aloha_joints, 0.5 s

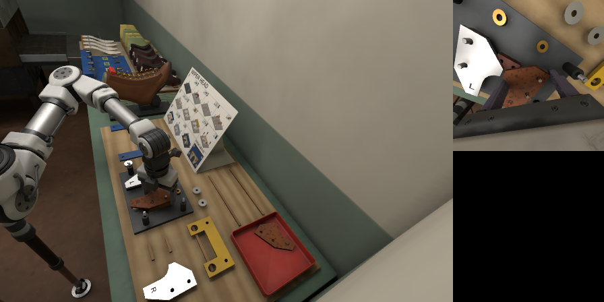R joints -70 108 82 133 71 83 -112, 583 5 56, 0 0 -100, 76 -65 0, 85. Torso joints 570. Base. Camera 533 -443 649, 39 65 -65, 91 -40 15
[-1.227, 1.891, 1.428, 2.316, 1.241, 1.455, -1.953, 0.77, 0.570, 0.000, 0.000, 0.000]

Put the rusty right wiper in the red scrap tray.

[-1.235, 1.911, 1.380, 2.299, 1.194, 1.480, -1.944, 0.69, 0.570, 0.000, 0.000, 0.000]
